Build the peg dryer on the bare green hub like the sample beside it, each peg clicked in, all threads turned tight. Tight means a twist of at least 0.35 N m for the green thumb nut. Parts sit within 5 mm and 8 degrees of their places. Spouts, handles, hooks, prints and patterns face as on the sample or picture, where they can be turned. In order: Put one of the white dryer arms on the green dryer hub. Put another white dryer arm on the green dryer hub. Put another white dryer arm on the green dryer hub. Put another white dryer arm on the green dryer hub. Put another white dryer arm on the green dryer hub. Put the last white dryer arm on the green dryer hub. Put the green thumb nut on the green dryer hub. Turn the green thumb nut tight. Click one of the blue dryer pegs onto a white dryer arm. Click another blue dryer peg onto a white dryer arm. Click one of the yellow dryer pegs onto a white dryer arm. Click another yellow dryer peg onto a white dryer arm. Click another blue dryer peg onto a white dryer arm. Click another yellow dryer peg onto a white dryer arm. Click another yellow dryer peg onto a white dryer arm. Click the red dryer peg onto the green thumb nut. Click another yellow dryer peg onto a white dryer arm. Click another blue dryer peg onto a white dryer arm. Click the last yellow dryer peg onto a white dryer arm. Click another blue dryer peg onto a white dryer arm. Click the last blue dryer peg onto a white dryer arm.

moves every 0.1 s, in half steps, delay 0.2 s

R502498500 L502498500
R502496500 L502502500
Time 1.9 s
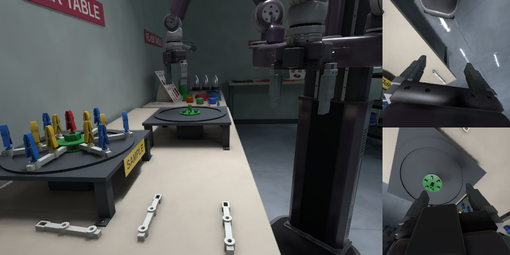C516 R484522490501600500437501578094e522405487 L556527370500600500562500421094e584407384

Re506502499 L504508499e500510500
Re512506499 L504516499e502518500
Re516512498 L504524499e502526500
Re520514497 L502530501e500532500
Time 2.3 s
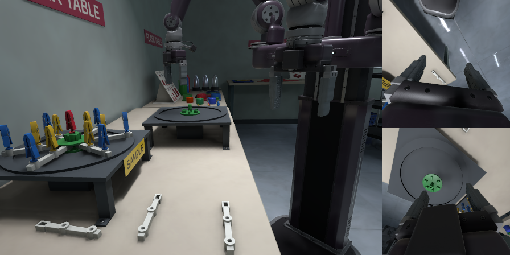C516 R484522490501600500437501578094e523406487 L556529370500600500562500421094e584409384

Re522516499 L502536501e500538500
Re522518499 L502536500e500538500
Re522518497 L502536500e500538500
R504498499e518518498 L504532499e500534500
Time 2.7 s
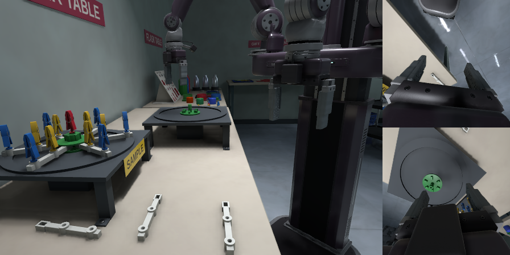C516 R484522490501600500437501578094e527409486 L556537370500600500562500421094e584417384

Re514514499 L504526499e500528500
R504500501e510512500 L502520500e500520500
Re506508499 L502512500e502514501
Le502504501
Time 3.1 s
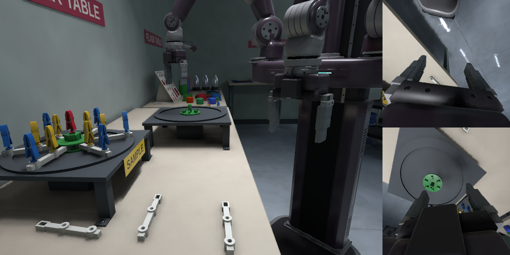C516 R484522490501600500437501578094e531412486 L556543370500600500562500421094e584423384

hold
hold
hold
R502498500
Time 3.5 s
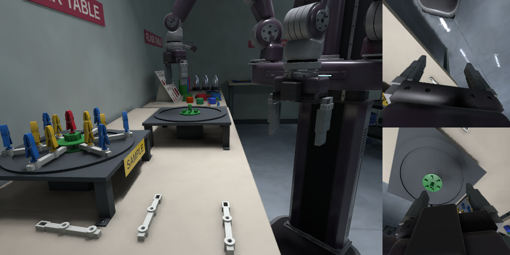C516 R484522491501600500437501578094e531413486 L556543370500600500562500421094e584424384

R497500497500498500460 L498500499500498500460
R488508493500494500460 L490504492500494500460
R470518484500486500460 L479512478500486500460
R449532475500476502482 L461520464500476500479
R433542466500466502500 L446526453500470500500
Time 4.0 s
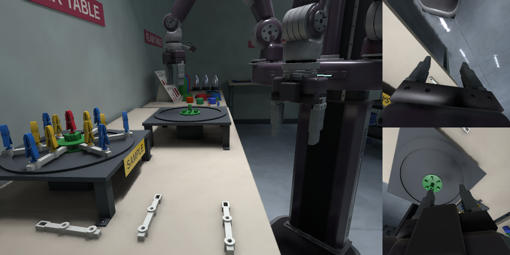C516 R482523489501600500435501576040e527415485 L555544369500600500564500423054e583426383

R424546464500462500500 L438530447500466502500
R422548463500462500500 L436530445499464502500
R420548463499462502500 L435530443499462502500
R422550463499462502500 L435530443499462502500
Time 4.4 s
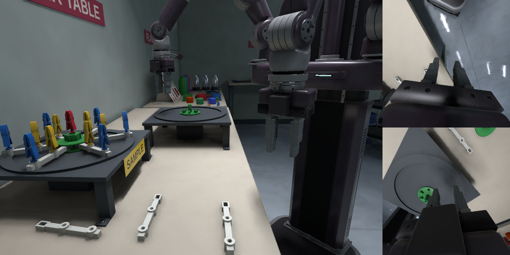C516 R467533483502600500419502558036e514427482 L543550359500600501580500439036e576436377

R423550462500462502500 L438528445498464500500
R430558465501462504500 L435528443498464500500
R440568471499462504500 L433528444499462502500
R454578478499462502500 L438530447499464502500
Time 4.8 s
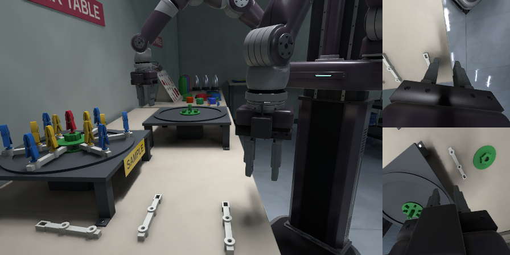C516 R451544475502600501406502534036e503444477 L529556347501600500593499463036e569451371

R468582485500466502500 L448532453499468502500
R479576490500472502500 L460530462499476502500
R488556494499482502500 L476526477499486502500
R495534497499490502500 L491520488499492502500
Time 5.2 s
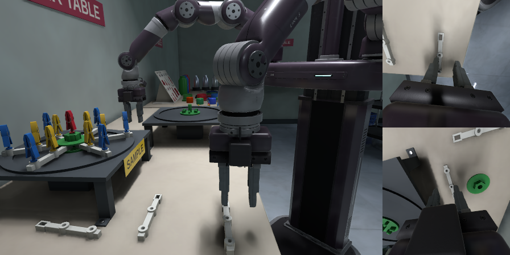C516 R442561471502600501400502509036e496462475 L516563337501600500599499486036e565469367

R500514500 L499510496
L502502500
R502498500500500502500
hold
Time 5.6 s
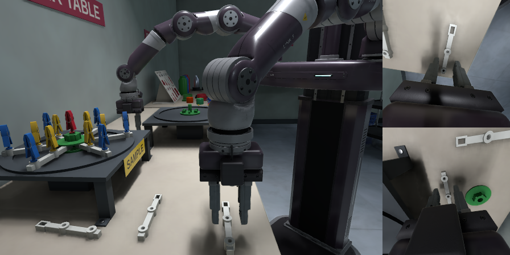C516 R440568470501600500400501502036e496467475 L514567334500600500600500492036e565475366

hold
hold
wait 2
R506494501 L504496501
L506496501
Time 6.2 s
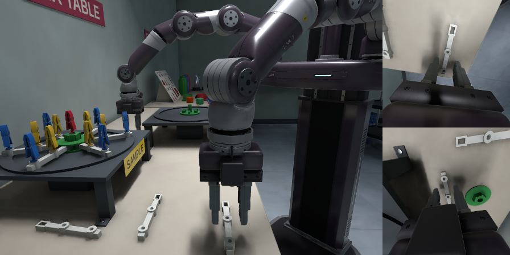C516 R440568470501600501400501502036e496467475 L514567334500600500600500492036e565474366

hold
hold
hold
R502504500 L502504500
R502512500 L502512500
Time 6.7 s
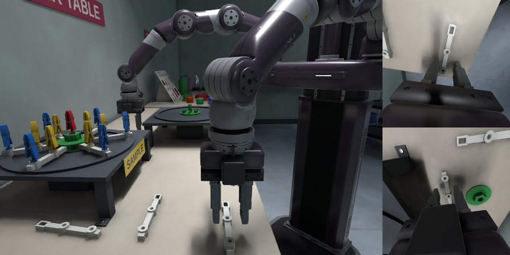C516 R441567470501600501400501502036e496466475 L514567334500600500600500492036e565474366

R502524501 L501522498500502500500
R502528501 L501528496
R502526501 L501526498
R500516500 L501518498
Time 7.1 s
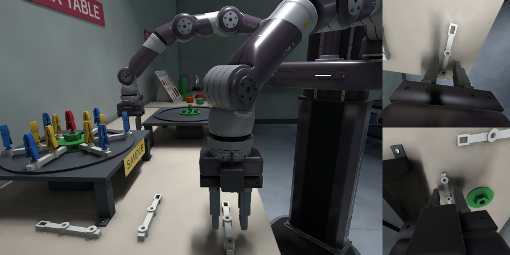C516 R441572471501600501400501502036e495471475 L514571334500600500600500491036e565479366

L502508500
hold
R504498501 L504498501
hold
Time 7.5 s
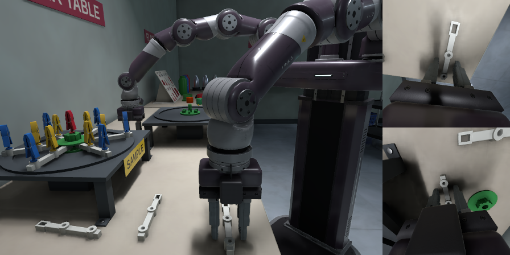C516 R440574471501600501400501502036e495473475 L514574334500600500600500491036e565483366

R502498500500500500464 L504498501500502500464
hold
hold
hold
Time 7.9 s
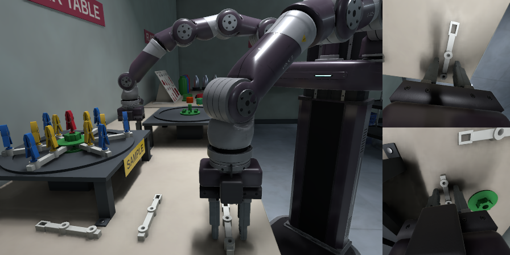C516 R440575471501600500400501502036e495474475 L514574334500600500599500490036e565482366

hold
hold
hold
hold
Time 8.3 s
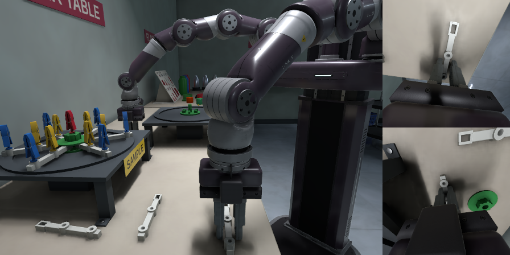C516 R440575471501600500400501502010e495474475 L514574334500600500599500490010e565482366

R504494499
R504484499500502500500 L502490501
R504470499500506500500 L505482503
R508442498500516500500 L512464509500498500500
R515416494500526500500 L523446519500496500500
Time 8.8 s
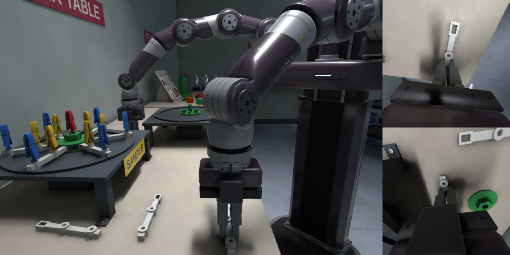C516 R441573471501600500400501503010e495471475 L514573334500600500599500490010e565480366

R521400491500534500500 L536430533500494500500
R528398487500538500500 L547424544502494500500
R544416477500540498500 L552422547502494500500
R560440467500542498500 L552424547502492500500
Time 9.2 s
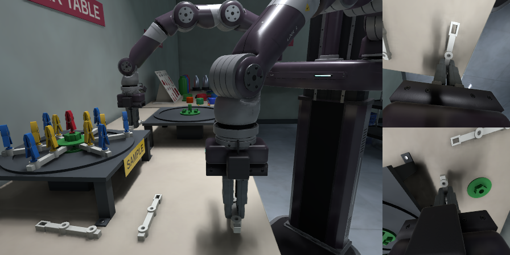C516 R443556469500600500403500523010e499453474 L519562339499600499600500493010e567459369

R578464455500542498500 L550428546501492498500
R591476448500542498500 L545432543501494498500
R596484447500540498500 L534448531501496498500
R598486446498540499500 L521466520
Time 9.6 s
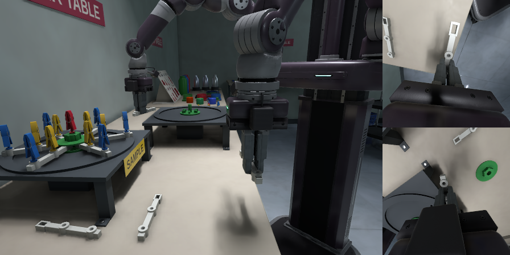C516 R456545462500600500414500551010e508438469 L529546348499600499600501498010e574439375

R596486445498540499500 L510484508
R596486445500542498500
R596488445500542498500
R596488447498540499500
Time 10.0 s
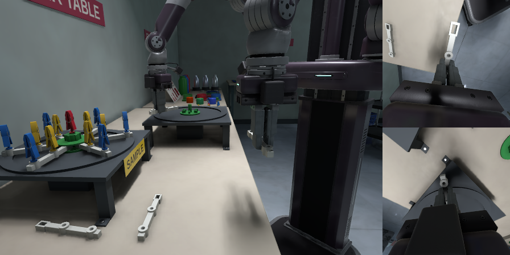C516 R475542450500600500432500574010e518428463 L532541352500600500600500499010e576434376

R598486446498540499500 L502498501
R596486447498542499500
R596488447500542498500
R596486445500540498500
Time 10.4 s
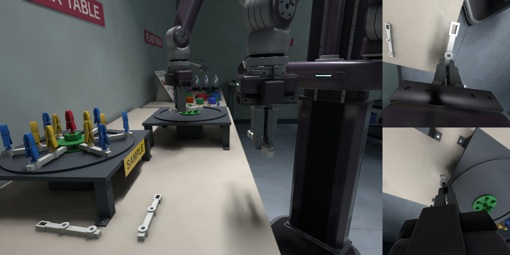C516 R495540439500600500457500590010e529422456 L532541352500600500600500499010e576434376

R596486447497540497500
R591488450497538497500
R573490460500532498500
R551492472500528498500
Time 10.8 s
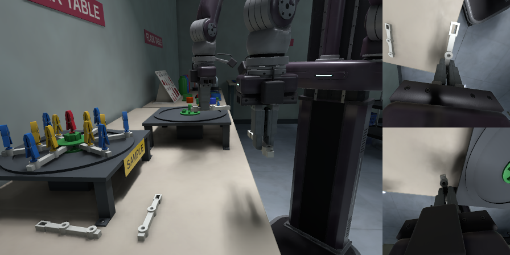C516 R514537428500600500485500599010e541418450 L533541352500600500600500499010e576435376

R527496485498544499500
R509498496498568499500
R502498501498590499500
R500498502500602498500
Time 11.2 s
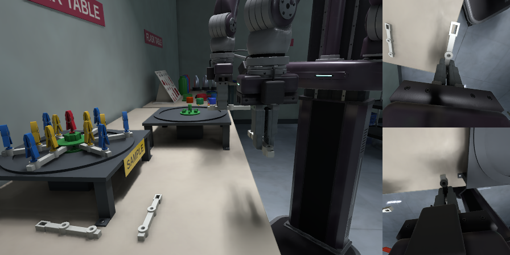C516 R523536422500600499514501599010e545417449 L533541352500600500600500499010e576435376

R502498500500608500500
R502500500500608500500
R500500502498608500500
R500498502498608500500
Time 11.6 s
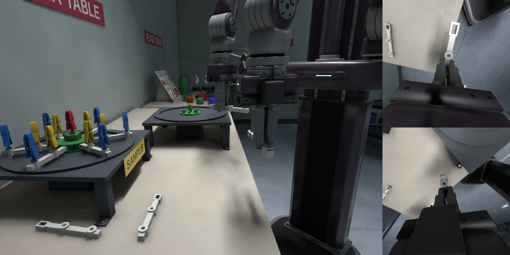C516 R523536422500600499577500564010e545417448 L532541352500600500600500499010e576434376

R500498502500598500500
R502498501500582500500
R502498500500548500500
R502498500500518500500
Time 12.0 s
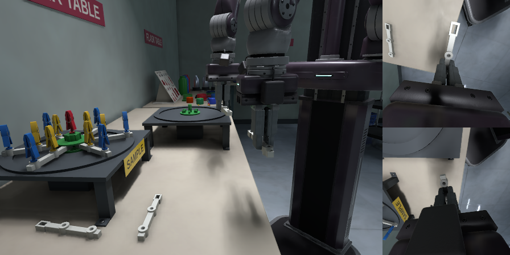C516 R522536423499600500600501495010e545417448 L533541352500600500600500499010e576434376

hold
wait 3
R500500502
L500498502
hold
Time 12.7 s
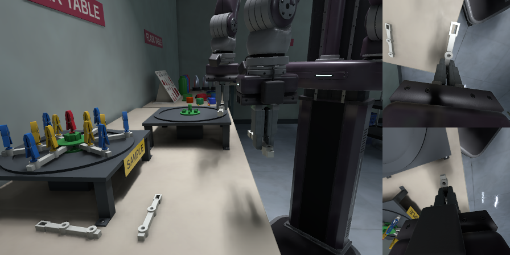C516 R522536422499600500598501481010e545417448 L533541352500600500600500499010e576434376

R500498502
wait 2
B500500498
B501501491
B502502480
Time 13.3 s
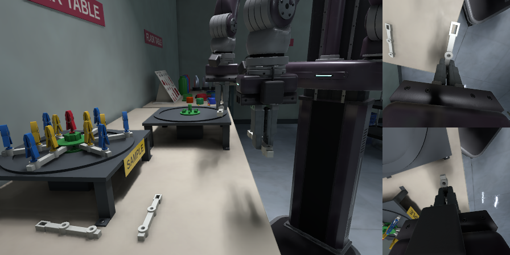C516 R522536423499600500598501481010e545417448 L532541352500600500600500499010e576435377

B504504470
B505505460
B506505451
B507506442
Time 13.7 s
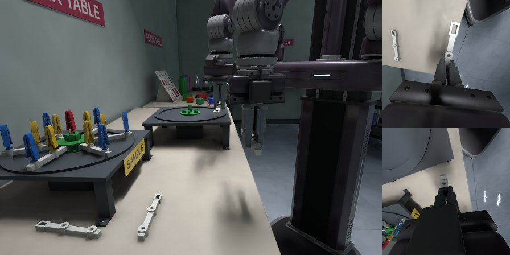C516 R520536427499600500597501474010e544417452 L526541356500600500600500493010e569435378

B509507435
B510508428
B510508424
B510508420
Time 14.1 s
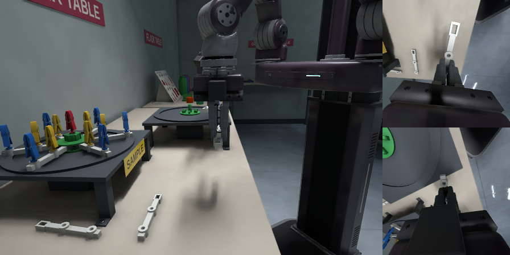C516 R516536440499600500591501458010e544417461 L509541369500600500597500476010e554435383

B510508418
B510509417
B511509417
B511509419
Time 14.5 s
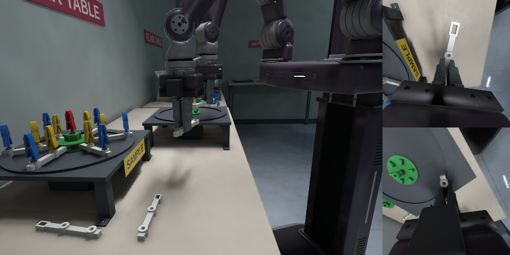C516 R513536458499600500578501438010e546417472 L490541391500600500589500454010e538435394

B510508422
B509507428
B508507435
B507507441
